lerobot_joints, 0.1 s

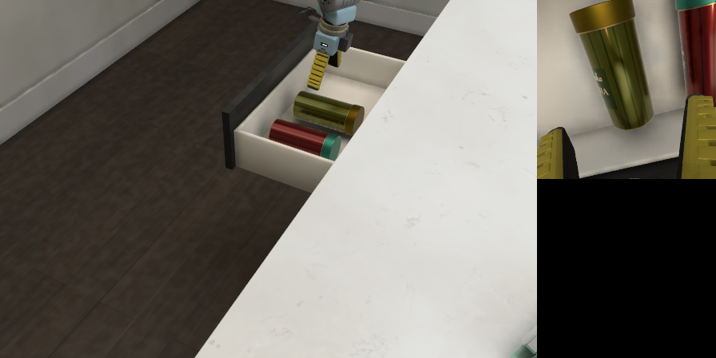R joints 43 -3 27 28 50 -33 -26, 250 -305 854, -11 -1 -99, 0 -100 1, 92. Torso joints 466. Base. Camera 744 -1512 1677, -35 66 -67, 88 47 0
{"j1.pos": 42.7, "j2.pos": -2.6, "j3.pos": 26.7, "j4.pos": 27.9, "j5.pos": 49.6, "j6.pos": -33.5, "j7.pos": -25.9, "grip.pos": 100, "t1.pos": 465.6, "forward.pos": 0.0, "left.pos": 0.0, "turn_left.pos": 0.0}

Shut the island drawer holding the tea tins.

{"j1.pos": 53.8, "j2.pos": -3.0, "j3.pos": 28.8, "j4.pos": 29.8, "j5.pos": 56.4, "j6.pos": -32.6, "j7.pos": -29.3, "grip.pos": 100, "t1.pos": 465.6, "forward.pos": -0.1, "left.pos": -0.2, "turn_left.pos": 0.0}
